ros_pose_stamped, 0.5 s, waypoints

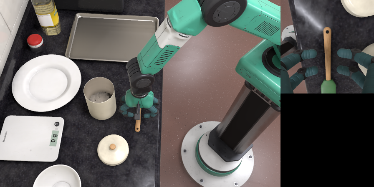R 499 -235 50, 0 0 -100, 71 -70 0, 36, tips 18 -26 130, 18 26 131, -18 26 131, -18 -26 130. Camera 825 120 1002, -35 -37 -86, -75 66 2
pose: {position: {x: 0.4988, y: -0.2347, z: 0.0501}, orientation: {x: 0.923, y: 0.384, z: 0.001, w: 0.001}}
gripper: {position: 0.0359}
thumb: {thumb_x: 0.0184, thumb_y: -0.0258, thumb_z: 0.1304}
index: {index_x: 0.0184, index_y: 0.0261, index_z: 0.1307}
middle: {middle_x: -0.0184, middle_y: 0.0261, middle_z: 0.1308}
ring: {ring_x: -0.0184, ring_y: -0.0259, ring_z: 0.1302}

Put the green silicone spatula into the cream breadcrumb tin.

pose: {position: {x: 0.5048, y: -0.2310, z: 0.0002}, orientation: {x: 0.925, y: 0.380, z: 0.001, w: 0.001}}
index: {index_x: 0.0184, index_y: 0.0263, index_z: 0.1306}
middle: {middle_x: -0.0184, middle_y: 0.0258, middle_z: 0.1305}
ring: {ring_x: -0.0184, ring_y: -0.0259, ring_z: 0.1303}
